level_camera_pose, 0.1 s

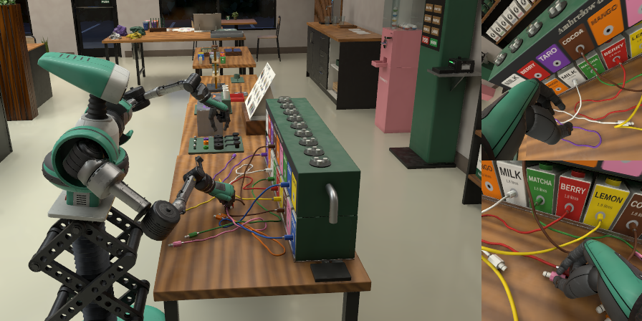R -73 852 1773, 2 88 48, 100 -5 5, 0, tips 16 40 123, 16 57 124, 7 44 69, -10 41 62, -22 40 56. L -95 612 1981, 0 100 0, -97 0 -24, 13, tips 15 -27 124, 15 -67 126, 6 -44 74, -10 -40 66, -21 -39 60. Base. Camera 875, -1 36 93, 100 2 0
R482713693502588548600495505000t500500500i500500500m500500500r500500500l500500500 L476653745500600500403500476013t500500500i500500500m500500500r500500500l500500500 B500500500

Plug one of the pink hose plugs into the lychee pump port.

Ri500499499m500500501 Lt500501500
